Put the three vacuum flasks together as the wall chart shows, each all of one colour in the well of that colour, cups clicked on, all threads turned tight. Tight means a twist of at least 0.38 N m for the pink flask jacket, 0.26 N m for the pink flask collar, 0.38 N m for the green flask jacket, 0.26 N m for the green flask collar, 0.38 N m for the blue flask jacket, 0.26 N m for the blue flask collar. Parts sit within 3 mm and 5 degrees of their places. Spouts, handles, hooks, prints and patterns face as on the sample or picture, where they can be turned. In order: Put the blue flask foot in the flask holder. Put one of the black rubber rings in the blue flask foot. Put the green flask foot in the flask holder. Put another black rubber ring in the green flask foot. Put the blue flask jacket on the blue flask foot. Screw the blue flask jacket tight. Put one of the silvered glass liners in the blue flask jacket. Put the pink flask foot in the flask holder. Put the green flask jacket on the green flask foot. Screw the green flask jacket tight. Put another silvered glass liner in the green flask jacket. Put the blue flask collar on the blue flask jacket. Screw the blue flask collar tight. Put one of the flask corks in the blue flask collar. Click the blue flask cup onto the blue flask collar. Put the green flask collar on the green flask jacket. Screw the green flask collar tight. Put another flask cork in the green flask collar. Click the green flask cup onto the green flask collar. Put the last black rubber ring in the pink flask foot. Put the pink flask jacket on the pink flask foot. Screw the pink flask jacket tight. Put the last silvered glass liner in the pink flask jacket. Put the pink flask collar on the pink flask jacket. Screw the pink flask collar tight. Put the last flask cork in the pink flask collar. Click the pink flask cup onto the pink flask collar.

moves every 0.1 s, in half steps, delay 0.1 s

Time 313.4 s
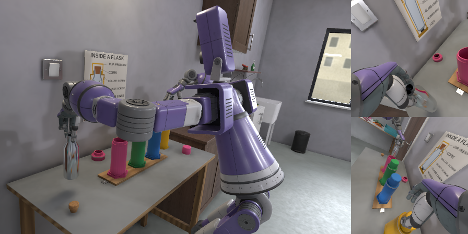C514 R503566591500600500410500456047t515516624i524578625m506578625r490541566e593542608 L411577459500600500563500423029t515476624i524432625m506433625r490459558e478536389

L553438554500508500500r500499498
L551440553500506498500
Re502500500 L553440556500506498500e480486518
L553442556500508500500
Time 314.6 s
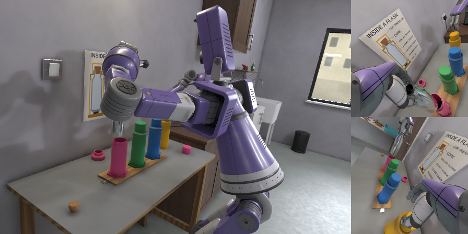C514 R503566591500600500410500456047t515516624i524578625m506578625r490541566e593543608 L446545494500600499550499413028t515476624i524432626m506433625r490458556e464528406

L507518507502504500500
hold
hold
hold
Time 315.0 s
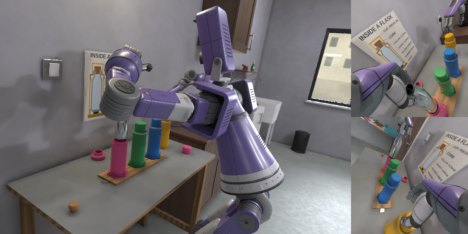C514 R503566590500600500410500456047t515516624i524578625m506578625r490541566e593543608 L447548496500600500548500412028t515476624i524432626m506433625r490458556e464528406

L496500502
L494502501502500502500
L496506500
L500510498
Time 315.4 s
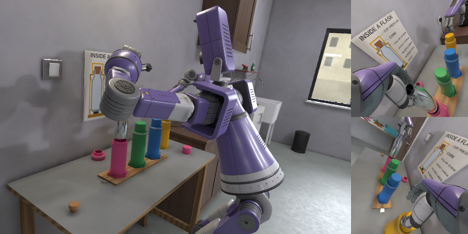C514 R503566591500600500410500456047t515516624i524578625m506578625r490541566e593543608 L446548496499600501548501412028t515476624i524432626m506433625r490458556e464529405

L500518500
L500530500
L500548500
L500564500
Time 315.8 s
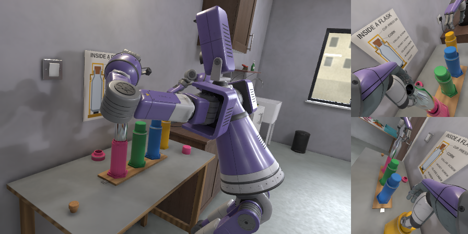C514 R503566591500600500410500456047t515516624i524578625m506578625r490541566e593543608 L446554496499600501548501412028t515476624i524432626m506433625r490458556e465531403

L500580500
L500590500
L500590500
L502584500
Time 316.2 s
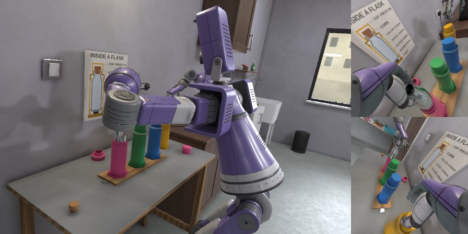C514 R503566591500600500410500456047t515516624i524578625m506578625r490541566e593543608 L446572496499600500548501412028t515476624i524432626m506433625r490458556e467537401

L502566500
L502550500
L500534500
L500522498e502500496
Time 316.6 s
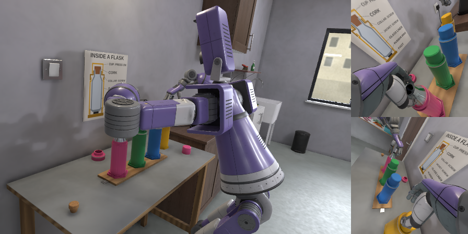C514 R503566591500600500410500456047t515516624i524578625m506578625r490541566e593543608 L447585496499600500548501412028t515476624i524432626m506433625r490458556e468540400

L500512498e502496496
L500504500
hold
hold
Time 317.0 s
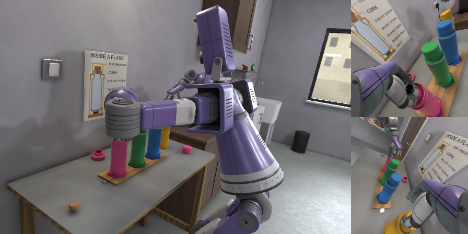C514 R503566590500600500410500456047t515516624i524578625m506578625r490541566e593542608 L447588496499600501548501412028t515476624i524432626m506433625r490458556e468540400

hold
Lt501488497i498508498m500506497r500499500
Lt500496499i499503499m500502499
Lt500501500i500499500m500499500r500501500
L500498500t500501500i501498500m500498500r500501500
L500484500t500501500i501498500m500498500
L498464500t500502500i500498500m500497500
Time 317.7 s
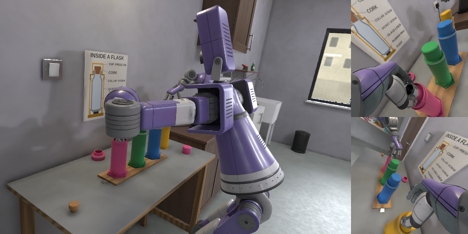C514 R503566591500600500410500456047t515516624i524578625m506578625r490541566e593542608 L447587496499600500548501412032t515478624i524430626m506431625r490458556e468540400

L498440500500500498500t500505500i500494500m500493500r500500502
L500428500t500507500i500491500m500491500r500501505
L500436502t500505500i500493500r500501505
L500452502498500500500r500501506
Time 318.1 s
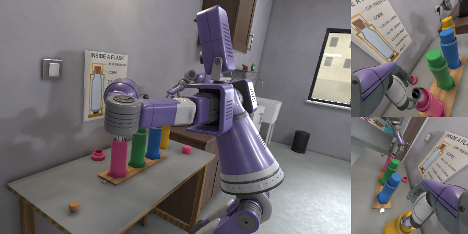C514 R503566591500600500410500456047t515516624i524578625m506578625r490541566e593542608 L446574496500600501548501412045t515484624i524423626m506424625r490459559e467536401

L500476500r500501505
Lr500501504
hold
Lr500500501
